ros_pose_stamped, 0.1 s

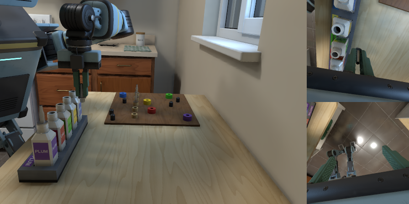R 358 -279 1041, 0 0 -100, 0 -100 0, 110. L 492 103 946, -1 0 -100, 76 65 -1, 10. Base. Camera 1062 -317 1153, -56 76 -32, 80 60 4
right_pose: {position: {x: 0.3579, y: -0.2791, z: 1.0412}, orientation: {x: 1.000, y: 0.000, z: 0.000, w: 0.000}}
right_gripper: {position: 0.1100}
left_pose: {position: {x: 0.4918, y: 0.1035, z: 0.9461}, orientation: {x: -0.421, y: -0.907, z: 0.001, w: 0.004}}
left_gripper: {position: 0.0104}
base: {forward: 0.0000, left: 0.0000, turn_left: 0.000}

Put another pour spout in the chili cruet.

right_pose: {position: {x: 0.3579, y: -0.2792, z: 1.0411}, orientation: {x: 1.000, y: 0.000, z: 0.000, w: 0.000}}
left_pose: {position: {x: 0.5014, y: 0.0469, z: 0.9624}, orientation: {x: -0.421, y: -0.907, z: 0.002, w: 0.001}}
left_gripper: {position: 0.0004}
